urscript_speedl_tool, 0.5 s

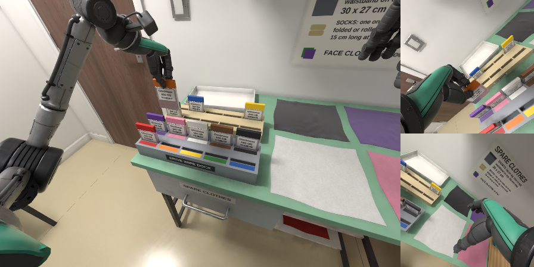R 278 102 257, 0 100 0, 34 0 94, 96, tips 15 -12 123, 21 106 124, 4 106 125, -13 107 122, -28 104 102. L -119 190 458, 3 100 9, -49 9 -87, 3, tips 16 -38 125, 20 -57 126, 4 -55 125, -13 -51 122, -27 -52 109. Base. Head 20 30. Camera 1231, -5 66 75, 100 7 0

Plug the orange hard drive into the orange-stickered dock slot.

speedl(in_tool([0.000, 0.000, 0.000, 0.00, 0.00, 0.00]), a=5) # right
rq_move(0) # right
set_thumb([0.000, 0.000, 0.000]) # right
set_index([0.000, 0.000, 0.000]) # right
set_middle([0.000, 0.000, 0.000]) # right
set_ring([0.000, 0.000, 0.000]) # right
set_little([0.000, 0.000, 0.000]) # right
speedl(in_tool([0.064, 0.126, 0.081, 0.00, 0.00, 0.00]), a=5) # left
rq_move(255) # left
set_thumb([0.000, 0.000, 0.000]) # left
set_index([0.001, 0.001, 0.000]) # left
set_middle([0.000, 0.000, 0.000]) # left
set_ring([0.000, 0.000, 0.000]) # left
set_little([0.000, 0.000, 0.000]) # left
set_base([0.000, 0.000, 0.000])
set_head([0.00, 0.00])
